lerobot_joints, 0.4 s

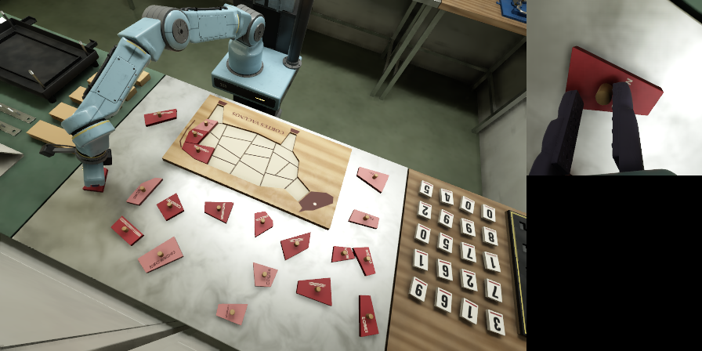R joints 13 63 15 47 -51 67 -145, 797 -142 32, 25 -26 -93, -73 -69 0, 26. Torso joints 414. Base. Camera 960 373 697, -48 -10 -87, -38 92 10
{"j1.pos": 13.2, "j2.pos": 62.7, "j3.pos": 15.5, "j4.pos": 47.5, "j5.pos": -50.5, "j6.pos": 67.1, "j7.pos": -145.1, "grip.pos": 37, "t1.pos": 414.3, "forward.pos": 0.0, "left.pos": 0.0, "turn_left.pos": 0.0}

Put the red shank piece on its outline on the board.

{"j1.pos": 13.0, "j2.pos": 62.9, "j3.pos": 15.4, "j4.pos": 47.2, "j5.pos": -50.6, "j6.pos": 67.1, "j7.pos": -145.0, "grip.pos": 0, "t1.pos": 414.3, "forward.pos": 0.0, "left.pos": 0.0, "turn_left.pos": 0.0}
